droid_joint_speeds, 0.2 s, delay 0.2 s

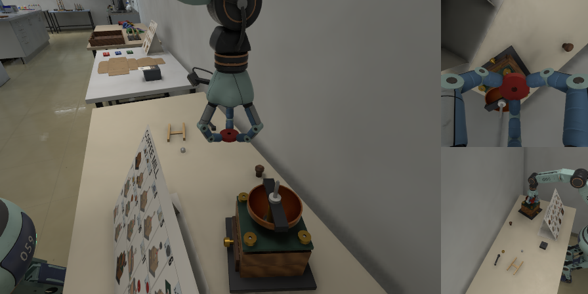R joints 7 28 79 1 65 -14, 549 -69 1036, 0 1 -100, 99 10 0, 36, tips 0 -26 132, 22 13 132, -22 13 131. Torso joints 277. Base. Camera 378 -449 1303, 30 76 -57, 93 -37 -1

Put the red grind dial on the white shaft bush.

[0.31, 0.36, -0.77, 0.04, 0.42, -0.31, 0.85, 0.000, 0.000, 0.000, 0.000, 0.000, 0.000, 0.000, 0.000, 0.000, 0.000, 0.000, 0.000, 0.00]
